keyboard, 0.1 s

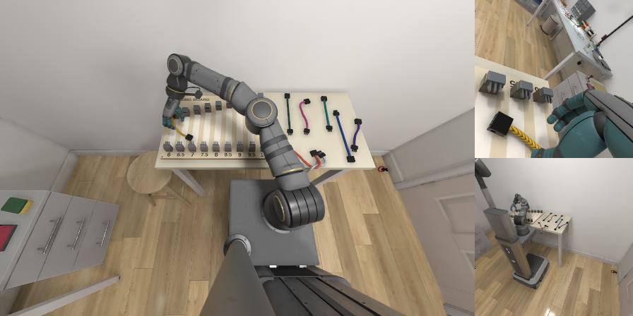R -246 536 398, 0 100 1, -66 0 -75, 36, tips 13 15 105, 17 64 106, 3 63 105. Base. Head 0 66. Camera 1415, 0 91 41, 100 0 0

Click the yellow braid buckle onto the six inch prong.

> d5 s5 q4
